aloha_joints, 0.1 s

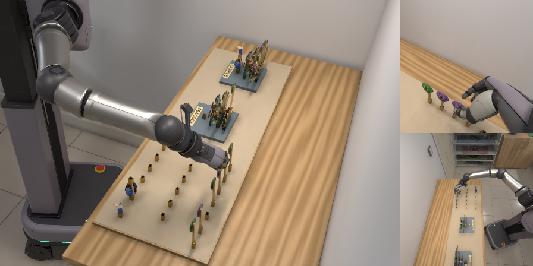R joints 111 82 59 69 -56 -43 5, 532 -475 139, 16 48 -86, 93 -38 -3, 10, tips 13 23 104, 13 55 105, 5 37 62, -9 34 55. Torso joints 767. Base. Camera 447 -1345 1015, 3 74 -67, 100 1 6
[1.936, 1.430, 1.033, 1.207, -0.983, -0.757, 0.094, 0.12, 0.013, 0.023, 0.104, 0.013, 0.055, 0.105, 0.005, 0.037, 0.062, -0.009, 0.034, 0.055, 0.767, 0.000, 0.000, 0.000]

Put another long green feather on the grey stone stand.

[1.771, 1.357, 1.066, 0.914, -0.581, -0.836, -0.251, 0.12, 0.013, 0.024, 0.104, 0.013, 0.055, 0.105, 0.005, 0.037, 0.062, -0.009, 0.033, 0.055, 0.767, 0.000, 0.000, 0.000]
